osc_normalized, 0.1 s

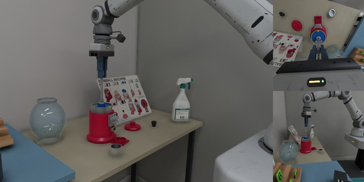R 701 119 269, 1 0 -100, -42 91 0, 14. Camera -30 579 372, 73 -65 -19, -66 -75 3

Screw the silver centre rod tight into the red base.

[-0.001, 0.000, 0.017, 0.002, -0.002, 0.100, 0.83]
